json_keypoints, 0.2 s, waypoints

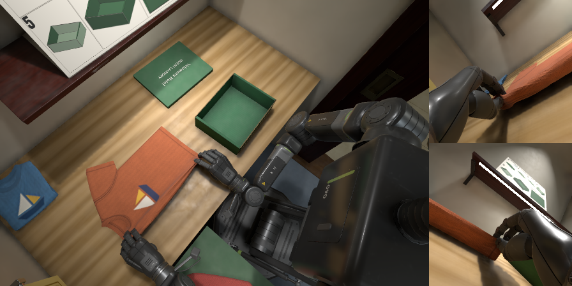R 408 -41 38, 87 -16 -46, 46 -9 89, 0, tips 16 52 119, 24 59 125, 3 58 125, -13 53 122, -28 56 109. L 474 271 33, 69 -16 -71, -69 16 -71, 0, tips 10 -50 119, 21 -58 125, 5 -62 126, -12 -55 122, -27 -56 109. Base. Camera 296 172 857, 11 -34 -93, -89 -45 6
{"right": {"points": [303.9, -22.2, 93.4, 403.9, -40.4, 28.8, 413.0, -42.1, 46.5], "thumb": [15.9, 51.7, 119.3], "index": [24.2, 59.5, 125.1], "middle": [2.7, 57.5, 124.8], "ring": [-12.6, 53.0, 121.6], "little": [-27.9, 55.5, 109.0]}, "left": {"points": [391.4, 289.6, 117.4, 467.2, 272.2, 25.4, 481.0, 269.0, 39.6], "thumb": [10.3, -50.3, 119.3], "index": [21.0, -57.6, 124.7], "middle": [4.6, -62.3, 126.3], "ring": [-12.5, -54.9, 122.0], "little": [-27.3, -55.7, 109.2]}, "base": [0.0, 0.0, 0.000]}

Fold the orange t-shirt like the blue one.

{"right": {"points": [297.8, -20.8, 91.5, 397.7, -39.0, 26.9, 406.9, -40.8, 44.6], "thumb": [20.9, 79.5, 99.4], "index": [19.4, 35.7, 113.8], "middle": [4.2, 45.7, 119.1], "ring": [-12.7, 53.0, 121.6]}, "left": {"points": [386.5, 291.3, 116.1, 462.3, 273.9, 24.2, 476.1, 270.7, 38.3], "thumb": [21.2, -79.7, 99.3], "index": [19.8, -34.8, 113.7], "middle": [4.9, -47.1, 119.5], "ring": [-12.3, -54.4, 121.6], "little": [-27.4, -56.3, 109.2]}}
